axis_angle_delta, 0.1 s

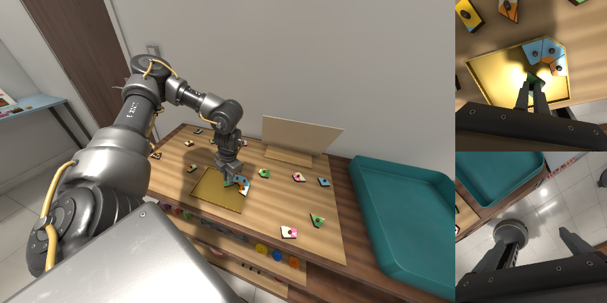R 421 -426 321, 0 0 -100, 0 -100 0, 110. L 429 324 79, 0 0 -100, -17 -99 0, 10. Base. Head 41 39. Camera 115 56 567, 59 50 -64, 65 -76 0

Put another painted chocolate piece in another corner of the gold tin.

right position: 0.0 0.0 0.0
left position: -1.3 -2.5 0.0; rotation: 0.00 -0.01 -1.00 10.0; gripper: 0.8
base: 0.0 0.0 0.0
